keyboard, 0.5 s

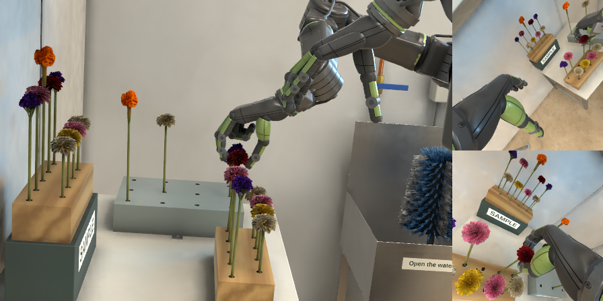R 51 389 1410, -22 97 1, -96 -22 16, 34, tips 15 21 125, 24 71 125, 6 69 125, -10 40 64, -21 40 58. L 168 204 1037, 0 100 0, 95 0 -31, 96, tips 15 12 123, 21 -106 124, 4 -106 125, -13 -107 122, -28 -104 102. Base. Camera 631, 2 26 97, 100 -8 0

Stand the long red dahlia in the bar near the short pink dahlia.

R> f1 z16 thumb 0 -9 0 index 0 10 1 middle 0 12 0 ring 0 0 1
